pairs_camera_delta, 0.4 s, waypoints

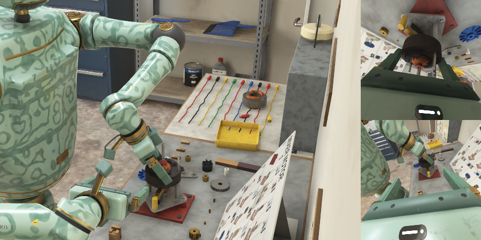R -133 145 1040, 26 -16 95, 96 15 -23, 110. L -46 128 1274, 49 72 49, -22 -45 87, 94. Base. Camera 823, 2 -89 -46

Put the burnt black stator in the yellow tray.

R: position x=+0 y=+0 z=+0 | L: position x=+1 y=-22 z=-11 rotation rx=+0.1 ry=-0.1 rz=+0.0 grip=-20 | base forward=+0 left=+0 turn_left=+0.0
